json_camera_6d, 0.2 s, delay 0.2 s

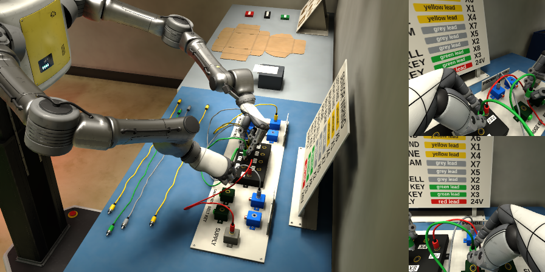R 71 116 1269, 33 45 83, 83 29 -48, 1, tips 17 39 135, 18 63 136, 7 49 68, -11 46 60. L 136 42 1375, -32 94 9, -82 -32 47, 1, tips 16 -38 135, 18 -61 137, 7 -48 68, -11 -46 61. Base. Camera 926, 1 -82 -57
{"right": {"position": [0.071, 0.116, 1.269], "rotation": [0.457, -0.844, 0.280, 0.827, 0.288, -0.482], "gripper": 0.001, "thumb": [0.017, 0.039, 0.135], "index": [0.018, 0.063, 0.136], "middle": [0.007, 0.049, 0.068], "ring": [-0.011, 0.046, 0.060]}, "left": {"position": [0.136, 0.042, 1.375], "rotation": [-0.470, -0.070, -0.880, -0.824, -0.322, 0.466], "gripper": 0.001, "thumb": [0.016, -0.038, 0.135], "index": [0.018, -0.061, 0.137], "middle": [0.007, -0.048, 0.068], "ring": [-0.011, -0.046, 0.061]}, "base": [0.000, 0.000, 0.000]}

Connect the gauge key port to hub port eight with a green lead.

{"right": {"position": [0.070, 0.119, 1.271], "rotation": [0.457, -0.844, 0.280, 0.826, 0.287, -0.485], "gripper": 0.000, "thumb": [0.018, 0.045, 0.133], "index": [0.018, 0.056, 0.134], "middle": [0.007, 0.048, 0.071], "ring": [-0.011, 0.045, 0.063]}, "left": {"position": [0.135, 0.045, 1.377], "rotation": [-0.470, -0.067, -0.880, -0.826, -0.320, 0.465], "gripper": 0.000, "thumb": [0.019, -0.046, 0.133], "index": [0.018, -0.052, 0.134], "middle": [0.007, -0.047, 0.071], "ring": [-0.011, -0.045, 0.063]}, "base": [0.000, 0.000, 0.000]}
